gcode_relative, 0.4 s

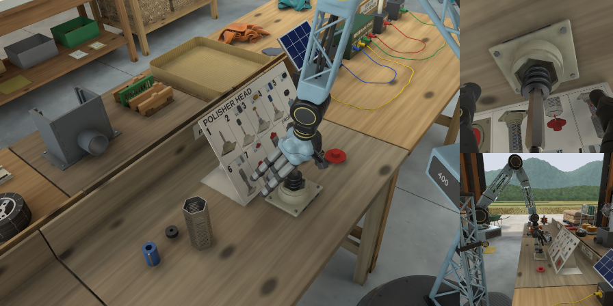R 423 -341 101, 6 -22 -97, 96 28 0, 150, tips 0 -88 176, 30 125 157, 0 85 179, -30 122 159. Base. Camera 698 495 927, -8 -76 -64, -98 18 -9

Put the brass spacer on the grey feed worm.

G91 G1 X9.6 Y2.2 Z73.6 A1.8 B0.5 C-9.5 S121.9
M100 (thumb) 0.0 11.1 -0.3
M100 (middle) 0.0 -13.8 -0.6
